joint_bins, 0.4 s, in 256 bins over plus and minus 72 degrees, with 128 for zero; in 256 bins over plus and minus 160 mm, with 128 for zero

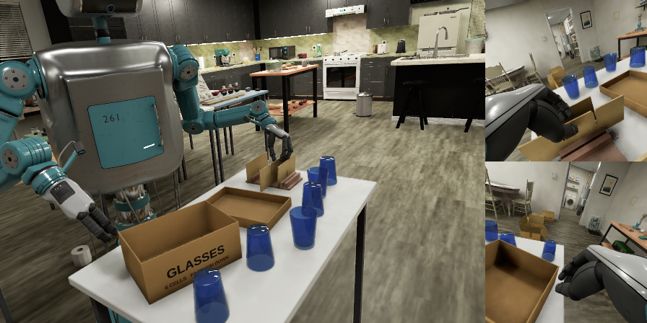R joints 17 37 -17 127 37 -73 48, 461 -180 158, 2 44 -90, 100 -4 0, 6, tips 15 37 124, 21 57 125, 4 57 125. L joints -28 15 57 112 79 -67 -23, 260 485 90, 26 -37 -90, -94 -30 -15, 18, tips 15 -31 124, 21 -63 126, 5 -65 125. Torso joints 285. Base. Camera 1121 -294 498, -77 55 -33, 60 79 -8

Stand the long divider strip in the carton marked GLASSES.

127 129 129 128 129 128 128 15 128 128 128 128 128 128 128 128 128 128 128 128 129 128 128 128 40 128 128 128 128 128 128 128 129 128 128 128 128 128
